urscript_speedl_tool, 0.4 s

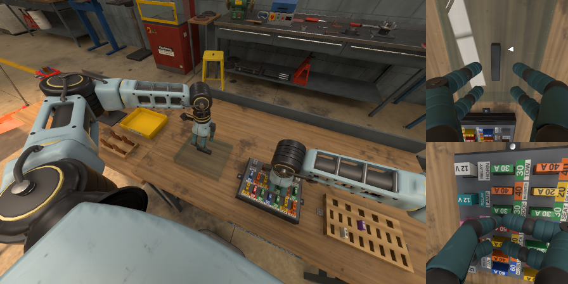R 246 511 209, 28 95 11, -38 22 -90, 0, tips 1 0 132, 19 13 106, -19 12 106, -19 -12 105. L -37 475 364, 0 100 0, 42 0 91, 38, tips 19 27 131, 19 -27 131, -19 -27 131, -19 27 131. Base. Camera 586, 0 79 61, 100 0 0

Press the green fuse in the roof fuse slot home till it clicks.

speedl(in_tool([0.000, 0.014, 0.046, 0.00, 0.00, 0.00]), a=5) # right
rq_move(255) # right
set_thumb([0.000, 0.000, 0.000]) # right
set_index([0.000, 0.000, 0.000]) # right
set_middle([0.000, 0.000, 0.000]) # right
set_ring([0.000, 0.000, 0.000]) # right
speedl(in_tool([-0.001, -0.003, -0.002, 0.00, 0.00, 0.00]), a=5) # left
rq_move(169) # left
set_thumb([0.000, 0.000, 0.000]) # left
set_index([0.000, 0.000, 0.000]) # left
set_middle([0.000, 0.000, 0.000]) # left
set_ring([0.000, 0.000, 0.000]) # left
set_base([0.000, 0.000, 0.000])
